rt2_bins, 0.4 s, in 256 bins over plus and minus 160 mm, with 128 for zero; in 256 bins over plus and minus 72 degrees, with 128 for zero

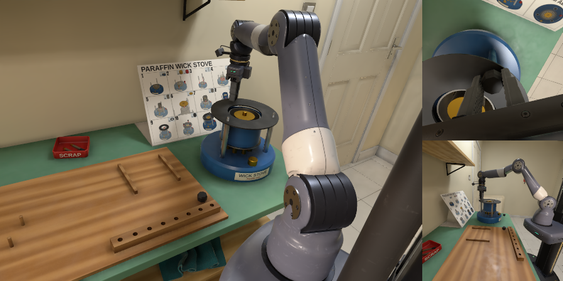R 526 -360 217, 0 0 -100, 32 -95 0, 28. Base. Camera -44 524 650, 51 -69 -51, -77 -64 10

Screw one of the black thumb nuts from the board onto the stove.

0 127 128 128 128 128 50 208 128 128 128
